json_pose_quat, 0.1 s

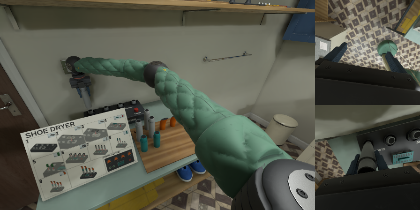R 1050 -117 224, 10 -2 -100, -17 -99 0, 40. L 527 694 539, 0 0 -100, 0 -100 0, 110. Base. Head -35 33. Camera 135 -46 657, 68 -49 -54, -58 -81 1
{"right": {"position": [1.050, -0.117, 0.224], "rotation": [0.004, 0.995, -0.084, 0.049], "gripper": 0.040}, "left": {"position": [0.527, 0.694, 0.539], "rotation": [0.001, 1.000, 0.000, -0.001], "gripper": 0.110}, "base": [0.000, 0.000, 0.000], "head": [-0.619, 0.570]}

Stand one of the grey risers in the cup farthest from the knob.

{"right": {"position": [1.049, -0.117, 0.209], "gripper": 0.029}, "left": {"position": [0.527, 0.693, 0.539]}, "base": [0.000, 0.000, -0.001], "head": [-0.618, 0.570]}
